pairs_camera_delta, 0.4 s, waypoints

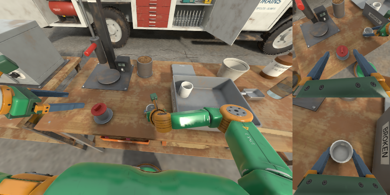R 33 73 537, -9 -2 100, 99 -13 9, 65. L -262 8 344, 33 2 94, 86 41 -31, 80. Camera 492, 0 -61 -79

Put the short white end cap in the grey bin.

R: position x=+8 y=-27 z=-31 rotation rx=+0.1 ry=+0.3 rz=+0.3 grip=-10 | L: position x=+0 y=+0 z=+0
